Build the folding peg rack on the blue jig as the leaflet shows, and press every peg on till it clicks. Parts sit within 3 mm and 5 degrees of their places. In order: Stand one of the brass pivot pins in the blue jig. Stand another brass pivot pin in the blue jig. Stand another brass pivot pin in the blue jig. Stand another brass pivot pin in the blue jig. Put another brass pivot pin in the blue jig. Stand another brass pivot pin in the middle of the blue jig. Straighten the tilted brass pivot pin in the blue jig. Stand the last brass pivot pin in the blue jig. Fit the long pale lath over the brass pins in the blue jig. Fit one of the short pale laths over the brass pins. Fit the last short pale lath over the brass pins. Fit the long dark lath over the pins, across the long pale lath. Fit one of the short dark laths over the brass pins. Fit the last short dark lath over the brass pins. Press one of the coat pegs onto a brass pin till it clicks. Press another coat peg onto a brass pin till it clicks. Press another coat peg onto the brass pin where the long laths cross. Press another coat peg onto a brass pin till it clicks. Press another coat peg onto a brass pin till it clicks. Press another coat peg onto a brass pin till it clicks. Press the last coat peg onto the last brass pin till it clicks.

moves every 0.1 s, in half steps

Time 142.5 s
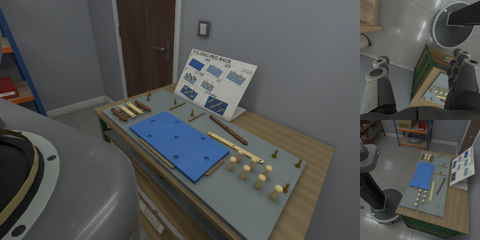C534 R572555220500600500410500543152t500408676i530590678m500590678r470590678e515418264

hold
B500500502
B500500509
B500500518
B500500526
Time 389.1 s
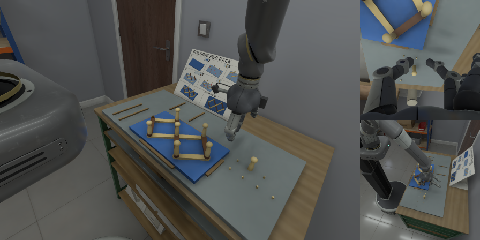C534 R555587369505600506557492581030t500472676i530624657m500526678r470623659e515444311

R570510434e528530449
R563522444
R547532456
R528534474
R513528490
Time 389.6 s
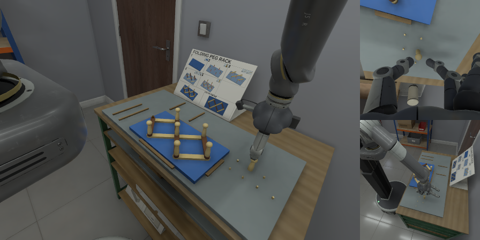C534 R570594355504600506557493582030t500472676i530624657m500526678r470623659e522452302

R503518497
R499508499
hold
R500500500
hold
hold
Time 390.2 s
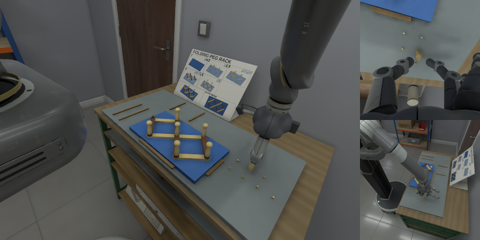C534 R571596355505600506557493582030t500472676i530624657m500526678r470623659e523454302

hold
hold
R499510501499500501500
R500520503
R501532501
R501538499t500504500m500496500r500502498
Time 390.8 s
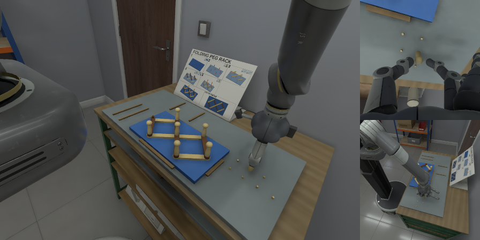C534 R571601355504600505557494582030t500472676i530624657m500526678r470623659e524457304

R499534499t500505500m500495500
R500524500m500495500
R500512500t500505500m500495500
Rt500505500m500495500
Rm500495500
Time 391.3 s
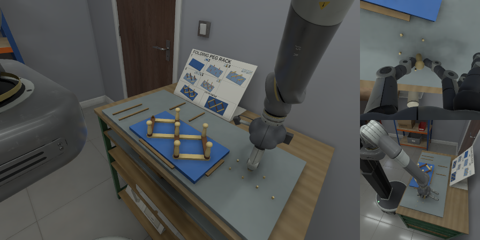C534 R571606355504600505558494582016t500479676i530624657m500518678r470622660e526461305

Rt500505500m500495500
Rt500505500m500495500
Rt500499500m500499500
Rt500506497i500497502m500488495r500501499
Rt500514494i500494505m500477489r500498502
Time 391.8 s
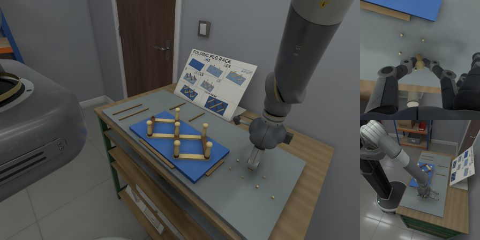C534 R571606355504600505557494582009t500482676i530622658m500514678r470621660e526461305

R500498500t500520491i500492506m500470484r500494505
R500488500i500492506r500492506
R500474500t500520491i500492506m500471485r500491506
R499458501i500492505r500493505
R496442501501500501500i500492505r500492505
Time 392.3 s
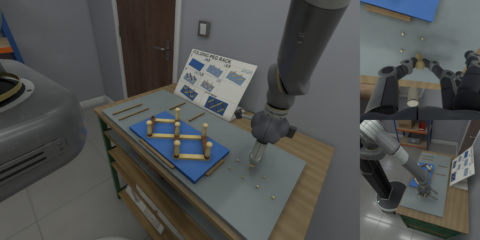C534 R570599355504600505557493582007t500483675i530610667m500513677r470610668e524457304

R487428510i500492505r500492505e476454484
R473424518e471448492
R452436531i500493504r500495503e467448509
R436454543i500493504r500496502e467452523
R422474554e469464534
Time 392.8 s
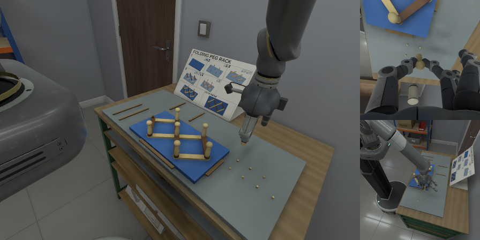C534 R558582363504600506558493581007t500483675i530600674m500513677r470601674e515442304

R416490557i500494503r500498501e472472543
R415498555r500497501e473478547
R415500555e474482549
R415500555e474484549
R415498558r500497501e472486551
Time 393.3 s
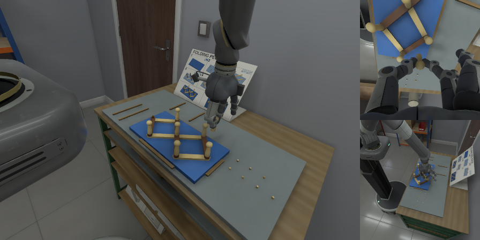C534 R534582379504600506558493581007t500483675i530595676m500513677r470597675e507436318

R415500558e470490553
R413500557e470492553
R413500557e469492551
R413500557e467496553
R416500557500500500500e464498553
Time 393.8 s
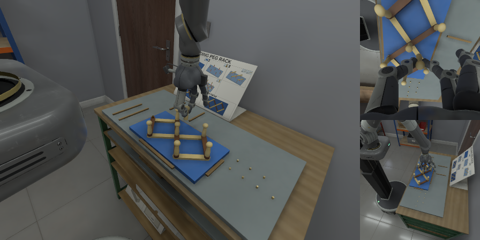C534 R510582395504600505558493581007t500483675i530595676m500513677r470595676e498433333

R416500557e463500551
R413500557e465502550
R415502555e465504550
R419510554e464512553
R425518551e469518554
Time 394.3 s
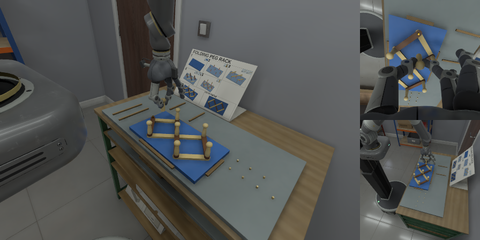C534 R489583409504600505558493581007t500483675i530595676m500513677r470595676e487434348

R442530538e477524549
R461536526e485528542
R480534514e493524531
R493524504500500500500e498516518
R500512500
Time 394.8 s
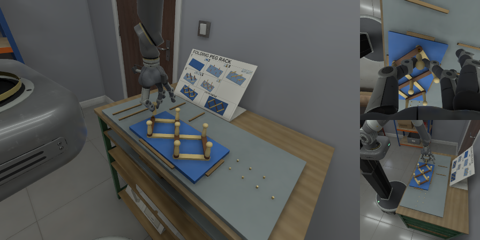C534 R479591416504600505558494581007t500483675i530595676m500513677r470595676e484440358

R500504500
hold
hold
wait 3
R494504505500500497500
R488510508502500496500
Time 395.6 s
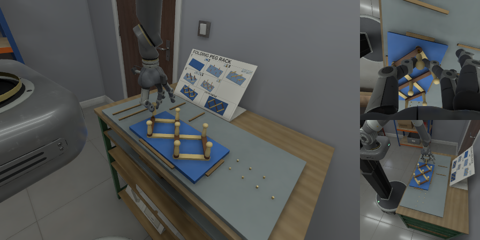C534 R478593417505600505558493581007t500483675i530595676m500513677r470595676e483441359

R490512507502500496500
R494512503
R499510501
R500510500
R500512500
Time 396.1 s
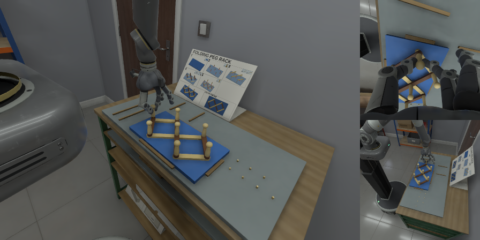C534 R477596417506600506558492581007t500483675i530595676m500513677r470595676e480442362

R499514499
R499516499
R500518500
R500520500
R499522499
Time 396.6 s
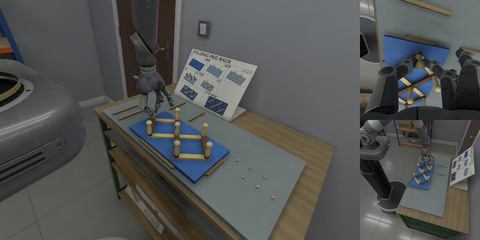C534 R477598417507600506558491581006t500484675i530595676m500513677r470595676e480444364

R499516499
R500516500500500500500
R500516500
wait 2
R500520500
Rt500514494m500477489
R500512500t500505498m500491497
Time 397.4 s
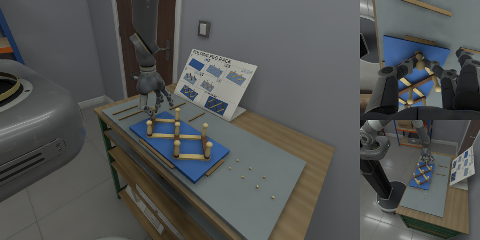C534 R477599417507600506557491581007t500484674i530595676m500514677r470595676e479444365

R500506500t500499500m500500501
R499504499t500498500m500501500
Rt500497500m500503500
R501504499t500496500m500503499
Rt500490501i500514493m500510500r500514493
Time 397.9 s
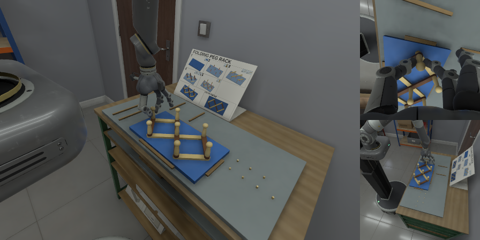C534 R477599417507600506557491581016t500479675i530596676m500518677r470595676e479444365

Ri500517491r500520489
Rt500494501i500516490r500522486
Ri500516489r500515489
Ri500513490r500510492
Ri500509493r500506495
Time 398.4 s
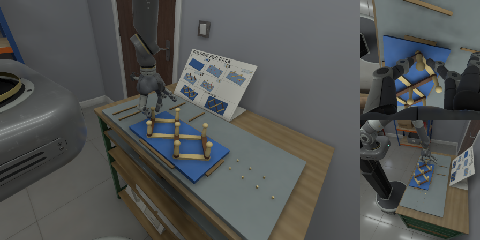C534 R477599417507600506558491581031t500472676i530622660m500526678r470622660e479444365

R499498501i500503497r500504497
Ri500504496
R499500501i500503497r500501499
Ri500504496
hold
R500494500
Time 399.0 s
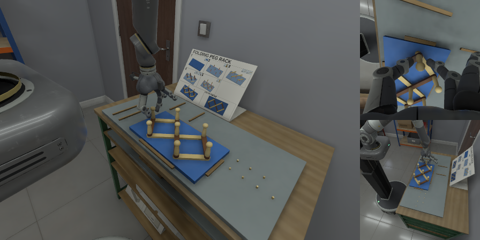C534 R477599417507600506558491581031t500472676i530622660m500526678r470624657e479444365

R499486499i500503497
R499472499t500491500m500509500
R501456499t500482500m500517500
R501440499t500482500m500517500
R500426497i500503497e506458453
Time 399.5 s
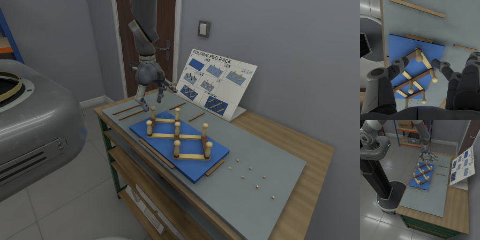C534 R477587417507600506558491581062t500457676i530621660m500542678r470625657e479438359

R503418492
R505418487
R505426485i500503497
R503440483
R503458486i500503497
